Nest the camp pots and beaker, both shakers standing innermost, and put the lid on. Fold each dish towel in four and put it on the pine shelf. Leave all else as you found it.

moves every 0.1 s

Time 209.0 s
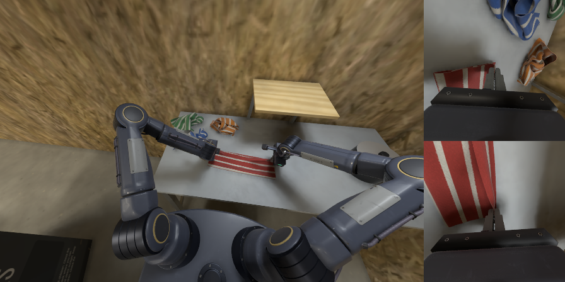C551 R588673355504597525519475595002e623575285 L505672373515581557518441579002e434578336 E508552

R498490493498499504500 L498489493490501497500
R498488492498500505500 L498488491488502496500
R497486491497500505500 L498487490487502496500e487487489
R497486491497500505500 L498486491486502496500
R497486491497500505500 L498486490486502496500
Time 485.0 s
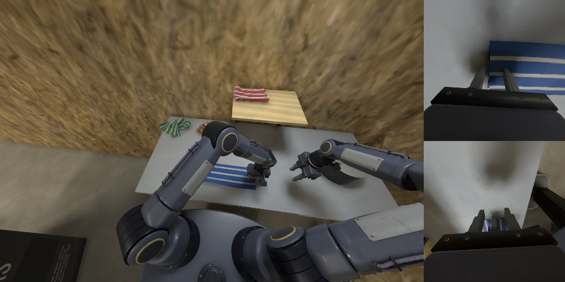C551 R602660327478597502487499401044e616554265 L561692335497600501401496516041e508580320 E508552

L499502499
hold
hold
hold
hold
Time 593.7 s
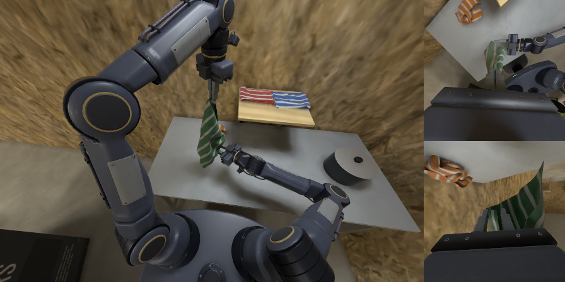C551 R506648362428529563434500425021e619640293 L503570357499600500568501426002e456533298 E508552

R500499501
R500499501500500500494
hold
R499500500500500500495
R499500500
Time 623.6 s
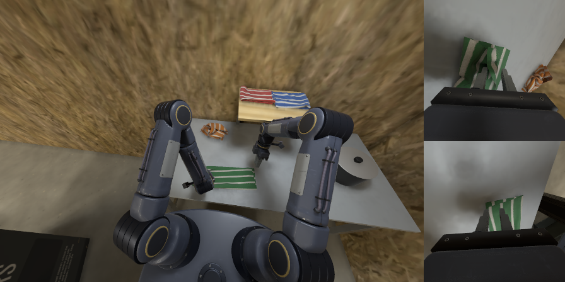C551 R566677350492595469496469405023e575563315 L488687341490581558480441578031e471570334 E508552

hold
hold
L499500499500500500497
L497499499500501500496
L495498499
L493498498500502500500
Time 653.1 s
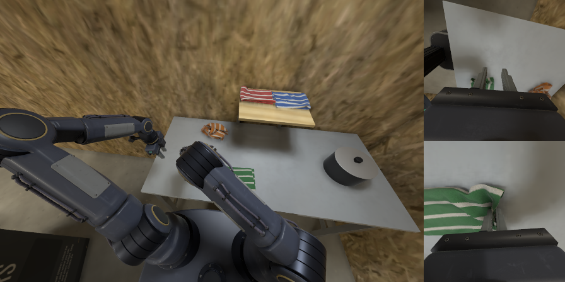C551 R480692340508600500400508506007e495574294 L438655353512599504504495600032e407549294 E508552

R506501498500500498500
R506501498
R505502499500500499500
R504501499
R504501499
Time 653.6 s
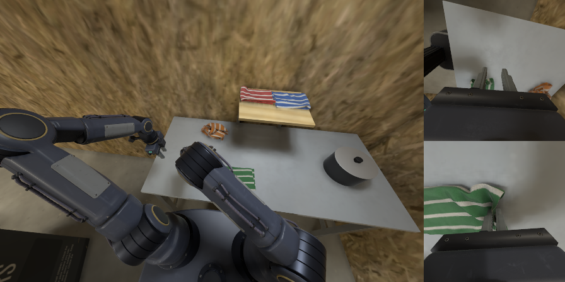C551 R481692340510600500401510506007e495574294 L438655353512599504504495600032e407549294 E508552

hold
R502502498
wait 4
R501501498
R501501498499500499500
R501500498
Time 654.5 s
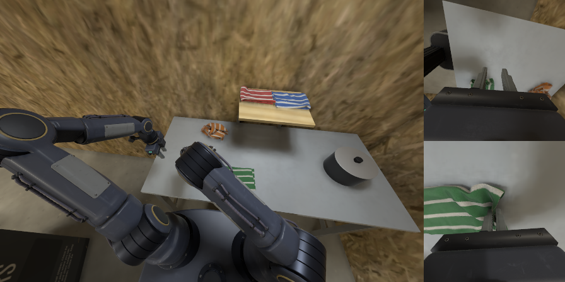C551 R482692340510599500401510506007e494574293 L438655353512599504504495600032e407549294 E508552

R501498499
R502494499500500501495
R502489499500500502500
R502485499500500503500
R502484499500500503500
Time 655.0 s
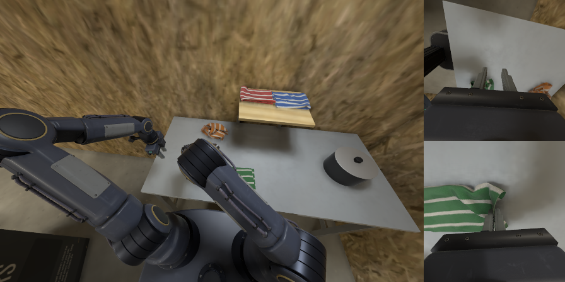C551 R482688340508600499400508506003e496570293 L438655353512599504504495600032e407549293 E508552

R502484499500500503500
R501486499500500503500
R501490498
R501493499501500501500
hold
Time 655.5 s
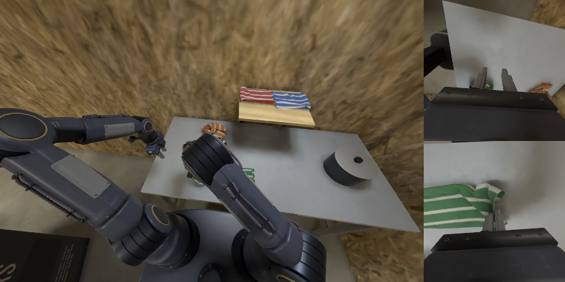C551 R483683340504600500400504505003e500565293 L438655353512599504504495600032e407549293 E508552

hold
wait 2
R504497499500500501500
R508493498500500502500
R517486498500500503500
R523481497500500504500
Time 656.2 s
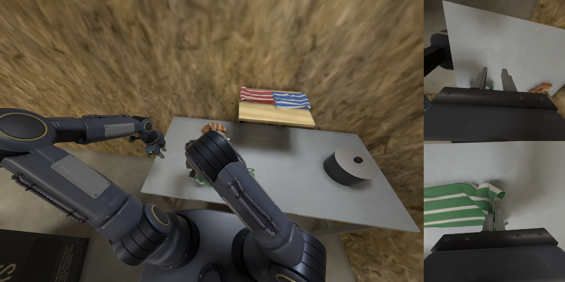C551 R486680339502600500400502505003e503561293 L438655353512599504504495600032e407549293 E508552

R530477498500500505500
R531476497500500505500
R532476497500500505500
R532478497500500505500
R532482497501500506500
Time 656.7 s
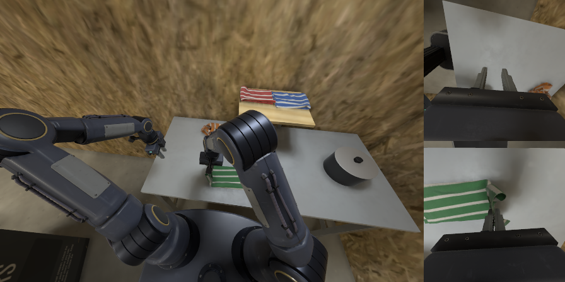C551 R501668339493600500400493505003e521548294 L438655353512599504504495600032e407549293 E508552

R532485497501501507500
R532487497500501508500
R533488497500500508500
R531491497500500508500
R532493497501500509500
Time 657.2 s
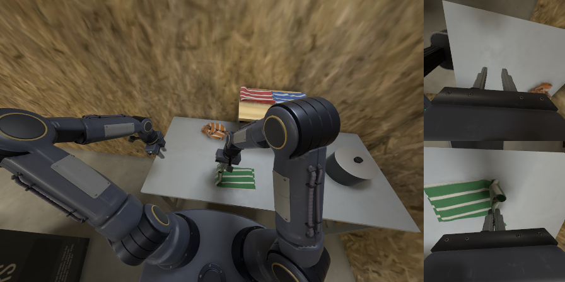C551 R515663338481598501402481506003e542540295 L437655353512599504504495600032e407549293 E508552

R532499497501500510500e545499505
R532504497501500510500
R532509497500500511500
R532511497500500511500
R532512497501500511500
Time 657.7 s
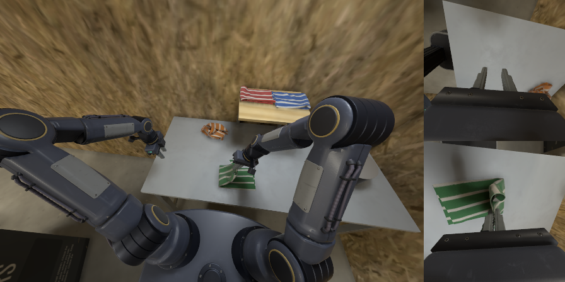C551 R533665337463593501407462505003e567543299 L437655353512599504504495600032e406549293 E508552

R530512497501500511500
R527515498501500511500
R524517498501500510500
R522519498501500509500
R520519497501500508500
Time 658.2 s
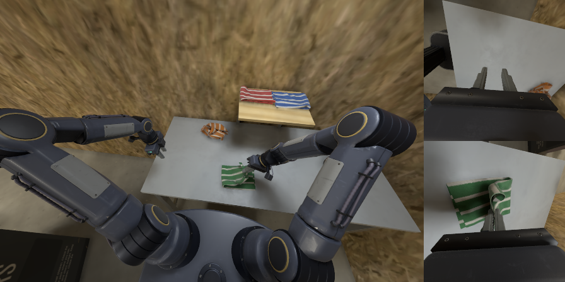C551 R545672337448585503415448505003e588553302 L437655353512599504504495600032e406549293 E508552

R518518498501501508500
R517518498501501507500
R515516498500500506500
R512514499500500504500
R509511499500500502500
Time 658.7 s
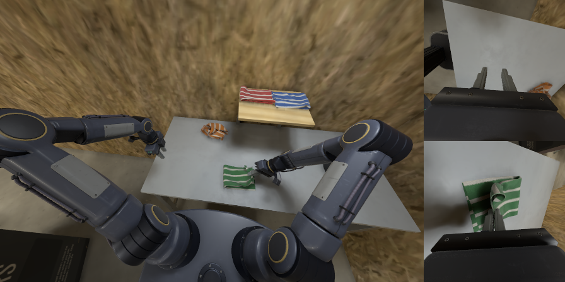C551 R554681336438578503422438505003e600564304 L437655353512599504504495600032e406549293 E508552

R508511498500500502500
R507510498
R506509499
R505506499501500501500
R503503499
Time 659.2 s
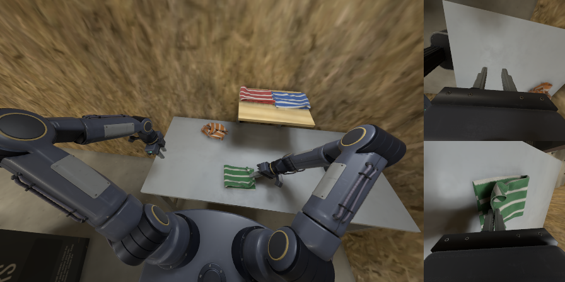C551 R558687336436577503424436505003e604570305 L437655353512599504504495600032e406549293 E508552

R502501499
hold
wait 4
R499500499
hold
hold
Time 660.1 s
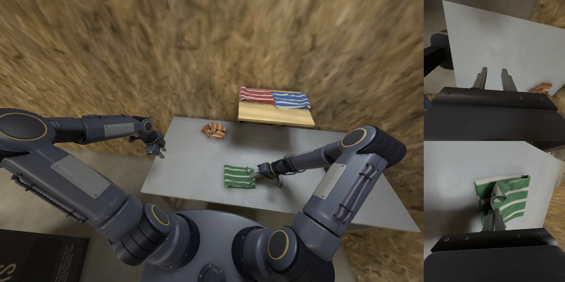C551 R558687336436576504424435504003e604570305 L437655353512599504504495600032e406549293 E508552

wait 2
R500500498500500500509
R500501498
R501501497500500500510
R501501498500500500506
R502500498
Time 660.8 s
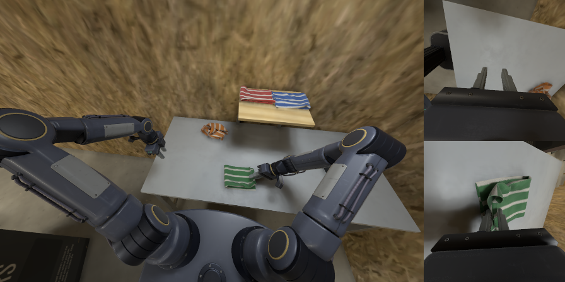C551 R558688335436576504424436504011e604571305 L437655353512599504504495600032e406549293 E508552

R504500498
R506499499500500500509
R507499499
R508500499500500500510
R510500498
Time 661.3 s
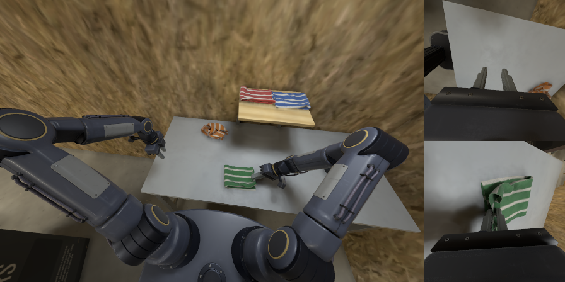C551 R561688335436576504424436505015e605571304 L437655353512599504504495600032e406549293 E508552

R510500498500500500511
R511499498
R511499499
R513498499
R514498498
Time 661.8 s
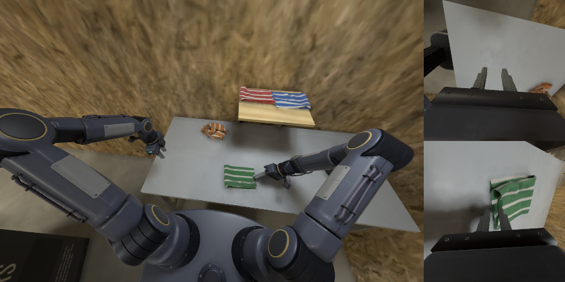C551 R567688335436576504424436505020e607571302 L437655353512599504504495600032e406549293 E508552

R514496497501498499503
R512493498502496497505
R510489498504494494500
R507485497505491491500
R505483496506489490500
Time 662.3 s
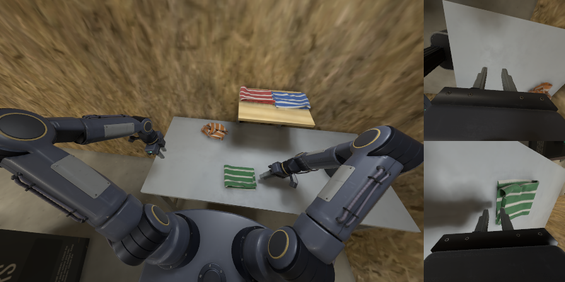C551 R573683334443582502418443493025e605565300 L437655353512599504504495600032e406549293 E508552

R504482496507488489504
R505483496507488489500
R504484497506489490500
R503487498504492493500
R502492498503495495500
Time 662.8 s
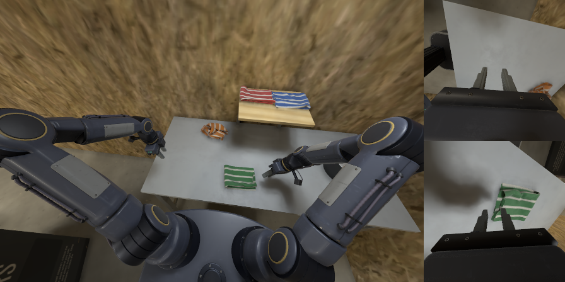C551 R575675333456590502413459472029e598554295 L437655353512599504504495600032e406549293 E508552

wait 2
R500499499
hold
R500499499500499500500 L501499499500500500503
R499499499501498500500 L504500498
R498499498501496499503e495499503 L510501496500500500504
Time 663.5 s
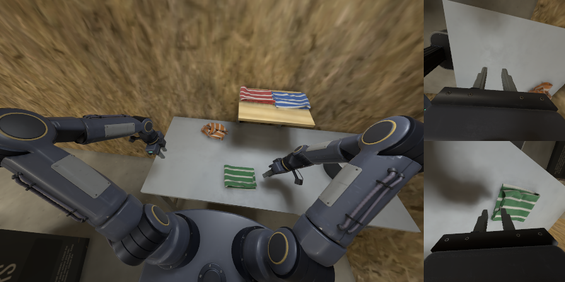C551 R575675333458591502413460470029e597552294 L438655353512599504504495600032e406549294 E508552

R496499497502492498500 L521503492
R493499496504489497505 L531505489500501500500
R492498495505486496500 L539506487
R491497494505485495500 L542506486500501500505
R491498494505484495500 L543506486
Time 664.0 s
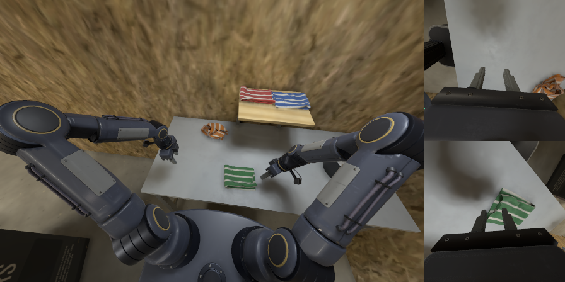C551 R571674330464593500420469448034e594550294 L456658348512599504505495600041e411548299 E508552

R491498494505484496504 L544506486
R491498494505484496500 L545506486
R491498495505484495500 L544507486501501500504
R490498495505484495500 L543507486
R490497495505484496504 L544506485500501500503e524506523
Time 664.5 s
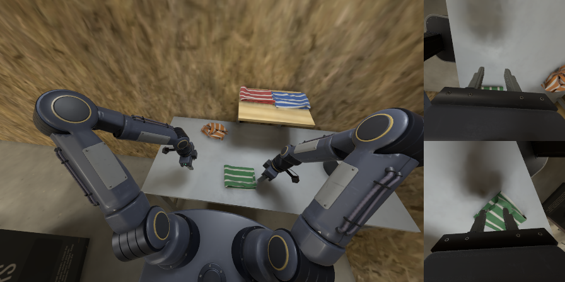C551 R566673328472596499437480425042e590547294 L478662341512599505506495600048e422548309 E508552

R491497494505484496500 L544506486e526507523
R491498495505483495500 L544507486500501499500e530506522
R490498495505483495500 L542508486e533505520
R490498495505484495504 L539508486e534506519
R491498495506485496500 L535510487e533508517
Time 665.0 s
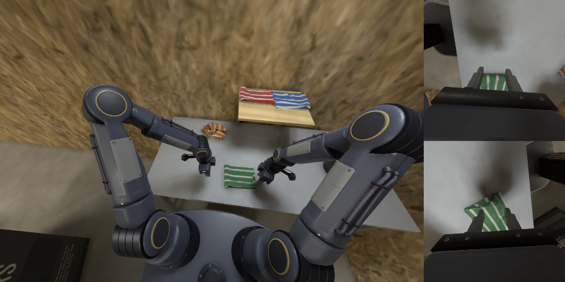C551 R561673326480598500460492409046e584545294 L500666335513599504507495600048e437551320 E508552

R491497495506484496500 L532511488
R491497495505484496500 L530513488
R490497495505484495503 L530513488
R491499496504485495500 L530513488
R492501496504487496500 L529512488
